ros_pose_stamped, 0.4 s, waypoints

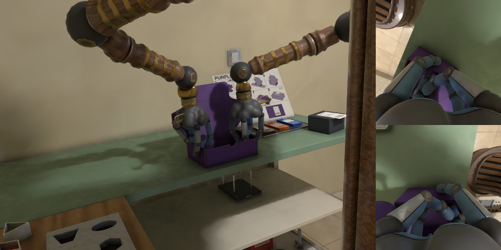R 651 -133 891, 0 -10 -99, -69 72 -7, 0, tips 0 32 121, 8 -1 177, 0 29 180, -29 2 179. L 659 103 899, 0 -6 -100, 17 98 -6, 0, tips 0 -34 122, 11 7 178, 3 -26 182, -32 -18 181. Base. Camera -370 563 1299, 89 -38 -25, -41 -91 -9
right_pose: {position: {x: 0.6506, y: -0.1334, z: 0.8911}, orientation: {x: 0.372, y: -0.927, z: 0.047, w: 0.020}}
right_gripper: {position: 0.0000}
right_thumb: {thumb_x: 0.0000, thumb_y: 0.0324, thumb_z: 0.1207}
right_index: {index_x: 0.0075, index_y: -0.0011, index_z: 0.1769}
right_middle: {middle_x: -0.0003, middle_y: 0.0289, middle_z: 0.1797}
right_ring: {ring_x: -0.0290, ring_y: 0.0017, ring_z: 0.1790}
left_pose: {position: {x: 0.6594, y: 0.1031, z: 0.8993}, orientation: {x: 0.083, y: 0.996, z: -0.031, w: 0.005}}
left_gripper: {position: 0.0000}
left_thumb: {thumb_x: 0.0000, thumb_y: -0.0345, thumb_z: 0.1218}
left_index: {index_x: 0.0108, index_y: 0.0074, index_z: 0.1777}
left_middle: {middle_x: 0.0029, middle_y: -0.0261, middle_z: 0.1815}
left_ring: {ring_x: -0.0322, ring_y: -0.0180, ring_z: 0.1810}
base: {forward: 0.0000, left: 0.0000, turn_left: 0.000}

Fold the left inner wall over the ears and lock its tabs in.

right_pose: {position: {x: 0.6517, y: -0.1365, z: 0.8887}, orientation: {x: 0.371, y: -0.927, z: 0.050, w: 0.021}}
right_thumb: {thumb_x: 0.0000, thumb_y: 0.0360, thumb_z: 0.1215}
right_index: {index_x: 0.0087, index_y: 0.0028, index_z: 0.1788}
right_middle: {middle_x: -0.0012, middle_y: 0.0208, middle_z: 0.1759}
right_ring: {ring_x: -0.0272, ring_y: -0.0095, ring_z: 0.1785}
left_pose: {position: {x: 0.6601, y: 0.1049, z: 0.8949}, orientation: {x: 0.074, y: 0.997, z: -0.026, w: 0.002}}
left_thumb: {thumb_x: 0.0000, thumb_y: -0.0339, thumb_z: 0.1208}
left_index: {index_x: 0.0023, index_y: -0.0051, index_z: 0.1752}
left_middle: {middle_x: -0.0008, middle_y: -0.0166, middle_z: 0.1800}
left_ring: {ring_x: -0.0244, ring_y: 0.0024, ring_z: 0.1795}
base: {forward: -0.0001, left: 0.0002, turn_left: 0.000}
